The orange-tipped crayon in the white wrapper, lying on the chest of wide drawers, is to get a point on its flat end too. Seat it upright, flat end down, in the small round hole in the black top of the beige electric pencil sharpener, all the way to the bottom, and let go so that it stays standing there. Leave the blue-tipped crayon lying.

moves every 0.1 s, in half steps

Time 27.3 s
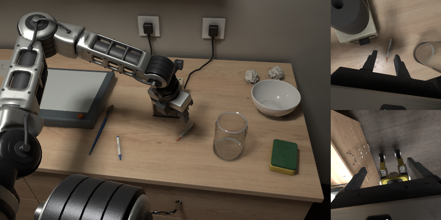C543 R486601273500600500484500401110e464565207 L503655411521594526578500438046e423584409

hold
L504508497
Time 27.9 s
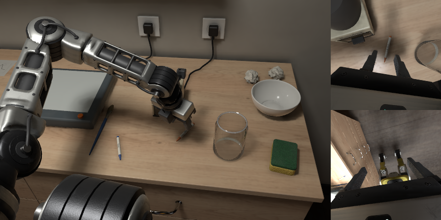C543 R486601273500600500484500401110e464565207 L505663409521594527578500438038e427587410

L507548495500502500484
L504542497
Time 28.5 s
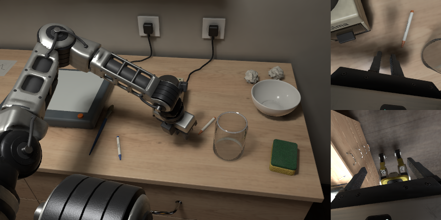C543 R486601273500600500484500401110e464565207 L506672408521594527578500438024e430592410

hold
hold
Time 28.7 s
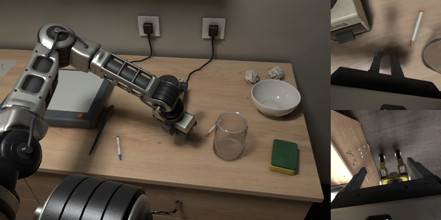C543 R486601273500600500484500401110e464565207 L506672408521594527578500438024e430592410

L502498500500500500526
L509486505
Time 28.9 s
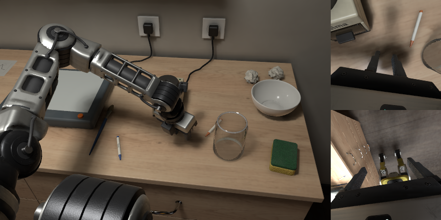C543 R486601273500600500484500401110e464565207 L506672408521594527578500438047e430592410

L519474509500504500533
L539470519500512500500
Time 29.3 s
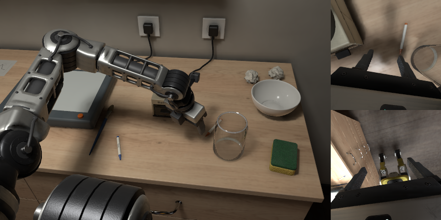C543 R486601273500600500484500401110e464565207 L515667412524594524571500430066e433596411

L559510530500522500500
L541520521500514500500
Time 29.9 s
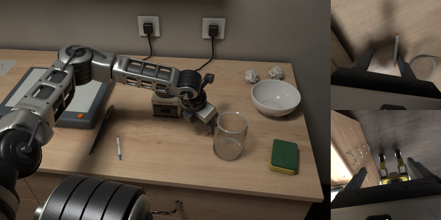C543 R486601273500600500484500401110e464565207 L524672417526594522566500424066e439606410

hold
hold
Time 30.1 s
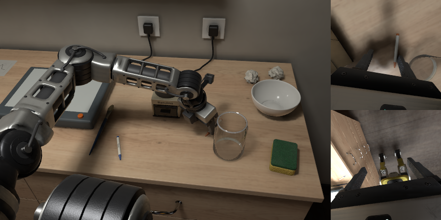C543 R486601273500600500484500401110e464565207 L524672417526594522566500425066e439606410

hold
hold
L500500500500500500486
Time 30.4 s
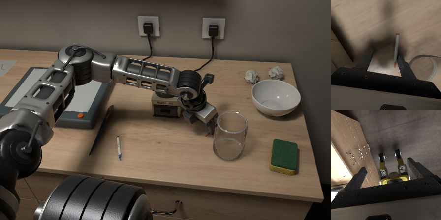C543 R486601273500600500484500401110e464565207 L523672417526594523566500425066e439606410

hold
hold
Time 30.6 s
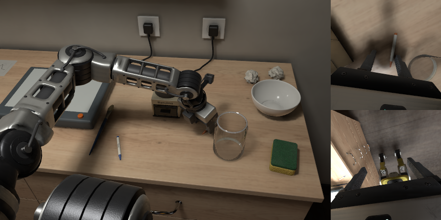C543 R486601273500600500484500401110e464565207 L523672417526594523566500425052e439606410

hold
L500500500500500500484
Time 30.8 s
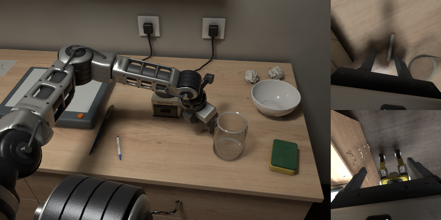C543 R486601273500600500484500401110e464565207 L523672417526594523566500425038e439606410

hold
hold
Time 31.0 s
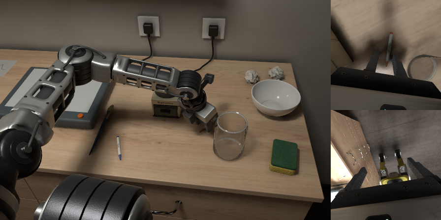C543 R486601273500600500484500401110e464565207 L523672417526594523566500425036e439606410

hold
L500500500500500500484
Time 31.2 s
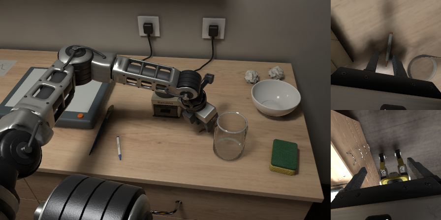C543 R486601273500600500484500401110e464565207 L523672417526594523566500425022e439606410

hold
hold
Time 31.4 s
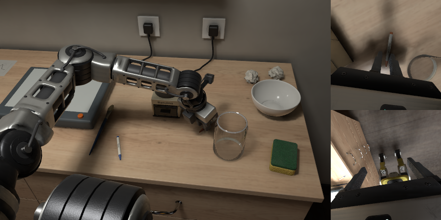C543 R486601273500600500484500401110e464565207 L523672417526594523566500425020e439606410

hold
L500500500500500500480
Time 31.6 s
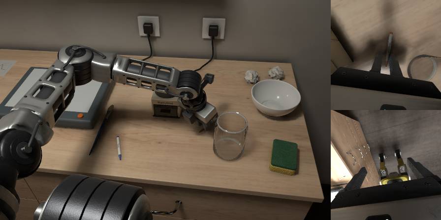C543 R486601273500600500484500401110e464565207 L523672417526594523566500425008e439606410

hold
hold
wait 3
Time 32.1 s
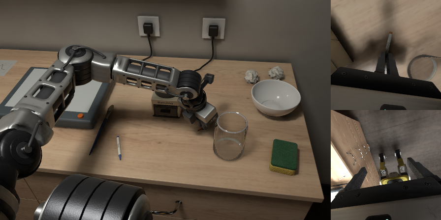C543 R486601273500600500484500401110e464565207 L523672417526594523566500425007e439606410

L500484500
L498466500500498500500
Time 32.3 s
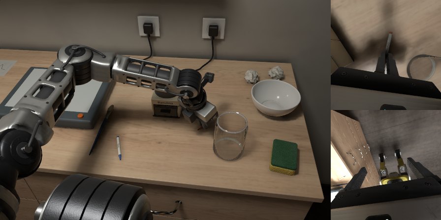C543 R486601273500600500484500401110e464565207 L523670417526594523566500425007e439606410

L496448503500490498500
L495438505500478500500
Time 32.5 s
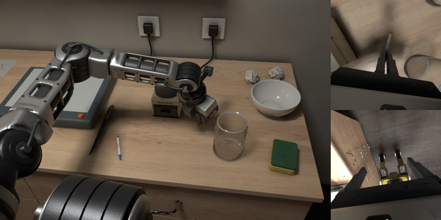C543 R486601273500600500484500401110e464565207 L523664417525594524569500428007e438604411

L493440507500462500500
L491446509500448500500
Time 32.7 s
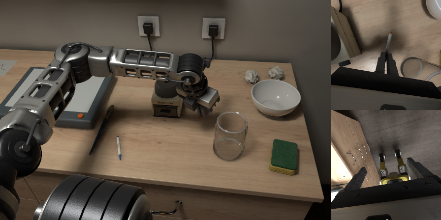C543 R486601273500600500484500401110e464565207 L522658418521594527580500440007e438605410

L487452510500440502500
L488454512498440502500
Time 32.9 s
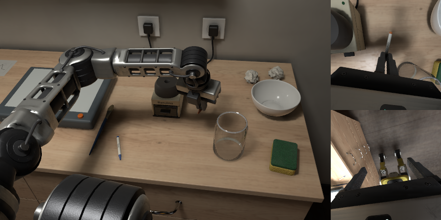C543 R486601273500600500484500401110e464565207 L521652419514594531591500459007e441608410

L488456512490442503500
L485460510482446504500
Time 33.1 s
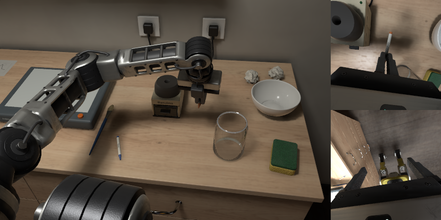C543 R486601273500600500484500401110e464565207 L519648420506596528598499480007e444611409

L485466510474450504500
L485468510468452502500
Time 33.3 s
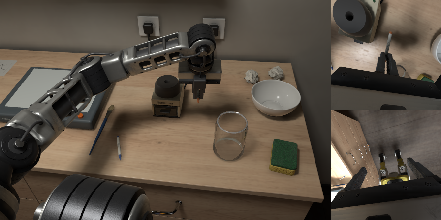C543 R486601273500600500484500401110e464565207 L518644422501598518600499498007e448613407

L483470510465452499500
L483472510465454495500
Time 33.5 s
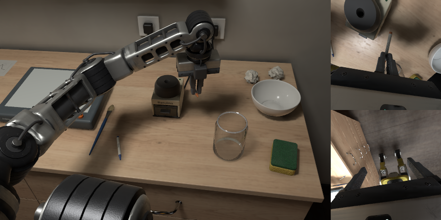C543 R486601273500600500484500401110e464565207 L516641423499600505599500516007e450613406

L484474512464454491500e491478507
L485474510466454489500
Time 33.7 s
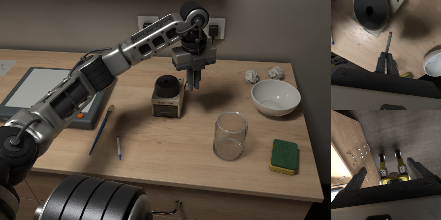C543 R486601273500600500484500401110e464565207 L514638424503600492595500532007e450612407

L484474512468454486500
L484476512470454484500
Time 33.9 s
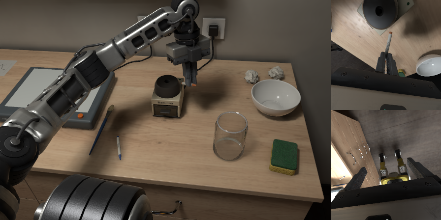C543 R486601273500600500484500401110e464565207 L512636425510598481588500548007e446609408

L482478513471454480500
L483476510473454478500
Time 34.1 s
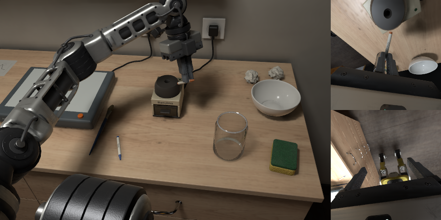C543 R486601273500600500484500401110e464565207 L511634427521594474578500562007e439604410

L485474508474454473500
L485478510476452471500
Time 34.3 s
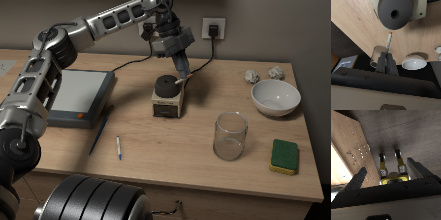C543 R486601273500600500484500401110e464565207 L509631427535589470566499575007e429594411

L482484513476452471500
L480486515478454469500
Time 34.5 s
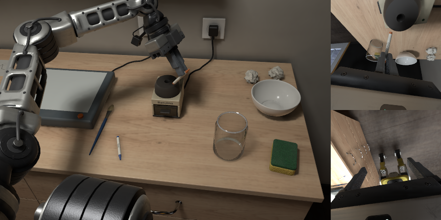C543 R486601273500600500484500401110e464565207 L507629429550581470552500586007e419589410

L480486517481460462500
L478484519482466458500
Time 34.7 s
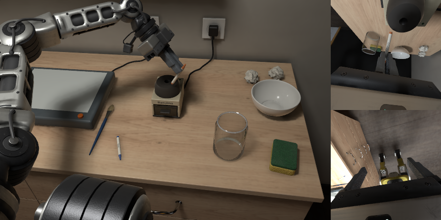C543 R486601273500600500484500401110e464565207 L505627431565571473539500592007e410588409

L477486521481480452500
L475488526481492448500
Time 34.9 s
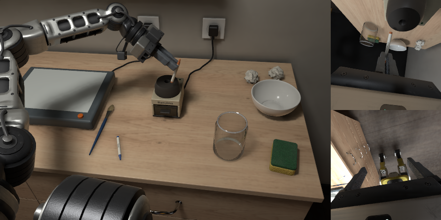C543 R486601273500600500484500401110e464565207 L502626433578556472533500594007e401591407

L474494528484498454500
L474496528489500463500
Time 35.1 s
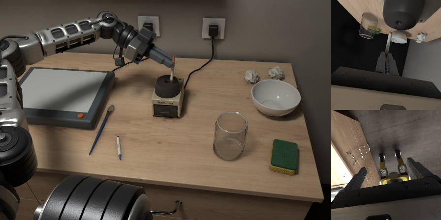C543 R486601273500600500484500401110e464565207 L499625436586541470532500595007e397598407

L475500526493500479500
L479502521497500490500
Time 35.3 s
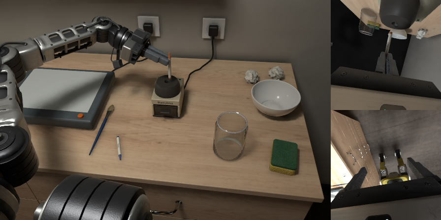C543 R486601273500600500484500401110e464565207 L497625439589534469532500595007e395603407

L488502512
hold
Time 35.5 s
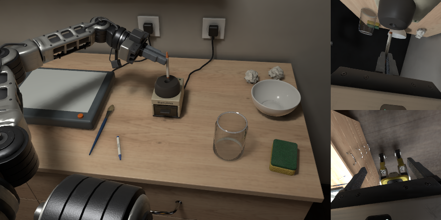C543 R486601273500600500484500401110e464565207 L496625440589533469533500595007e395604407

L500500500
hold
L500502500
L496508501
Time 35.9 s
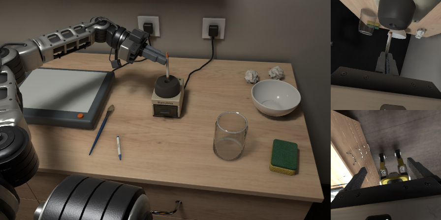C543 R486601273500600500484500401110e464565207 L496626440589534469532500595007e395604407

L494516501
L496524501
